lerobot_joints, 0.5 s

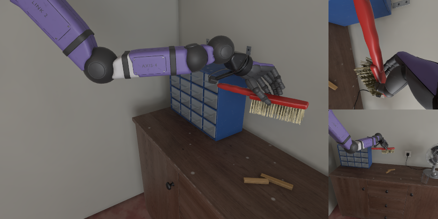R joints 28 27 73 -13 -45 -50, 635 -297 288, 29 -59 -76, 92 39 5, 30, tips 16 21 122, 22 66 123, 3 65 123, -13 59 119, -27 60 108. Torso joints 498. Camera 50 -705 579, 41 80 -44, 88 -48 -5
{"j1.pos": 28.1, "j2.pos": 26.9, "j3.pos": 73.3, "j4.pos": -13.4, "j5.pos": -45.1, "j6.pos": -50.1, "grip.pos": 32, "thumb_x.pos": 16.2, "thumb_y.pos": 20.6, "thumb_z.pos": 121.9, "index_x.pos": 21.6, "index_y.pos": 66.0, "index_z.pos": 123.1, "middle_x.pos": 3.1, "middle_y.pos": 65.5, "middle_z.pos": 122.9, "ring_x.pos": -12.8, "ring_y.pos": 58.9, "ring_z.pos": 119.4, "little_x.pos": -27.3, "little_y.pos": 60.4, "little_z.pos": 107.9, "t1.pos": 497.8}

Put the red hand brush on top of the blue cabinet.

{"j1.pos": 18.3, "j2.pos": 31.1, "j3.pos": 75.1, "j4.pos": 6.1, "j5.pos": -53.3, "j6.pos": -55.3, "grip.pos": 16, "thumb_x.pos": 17.1, "thumb_y.pos": 50.5, "thumb_z.pos": 111.9, "index_x.pos": 20.6, "index_y.pos": 49.9, "index_z.pos": 119.0, "middle_x.pos": 4.0, "middle_y.pos": 52.0, "middle_z.pos": 117.2, "ring_x.pos": -12.8, "ring_y.pos": 58.8, "ring_z.pos": 119.4, "little_x.pos": -27.3, "little_y.pos": 60.4, "little_z.pos": 108.0, "t1.pos": 497.9}
